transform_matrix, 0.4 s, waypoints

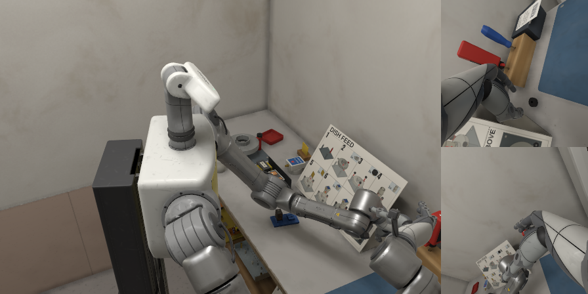R 578 -107 436, -7 97 -24, 99 4 -12, 104, tips 9 -10 133, 25 112 135, 7 113 135, -11 113 131. L 697 114 85, 8 34 -94, -97 25 0, 26, tips 14 -21 134, 17 -80 135, 7 -47 80, -11 -43 71. Base. Camera 145 -897 1165, 0 83 -55, 100 -3 -4
right matrix: 0.103 0.992 -0.067 0.578 0.242 0.040 0.970 -0.107 0.965 -0.116 -0.236 0.436; gripper: 0.104; thumb: 0.009 -0.010 0.133; index: 0.025 0.112 0.135; middle: 0.007 0.113 0.135; ring: -0.011 0.113 0.131
left matrix: -0.235 -0.968 0.085 0.697 -0.906 0.249 0.341 0.114 -0.351 0.003 -0.936 0.085; gripper: 0.026; thumb: 0.014 -0.021 0.134; index: 0.017 -0.080 0.135; middle: 0.007 -0.047 0.080; ring: -0.011 -0.043 0.071
base: 0.000 0.000 0.000

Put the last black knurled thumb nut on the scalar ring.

right matrix: 0.102 0.992 -0.067 0.578 0.242 0.040 0.970 -0.107 0.965 -0.115 -0.236 0.436
left matrix: -0.236 -0.968 0.088 0.697 -0.908 0.252 0.334 0.119 -0.345 -0.001 -0.938 0.025; thumb: 0.015 -0.023 0.134; index: 0.016 -0.080 0.135; ring: -0.011 -0.044 0.071
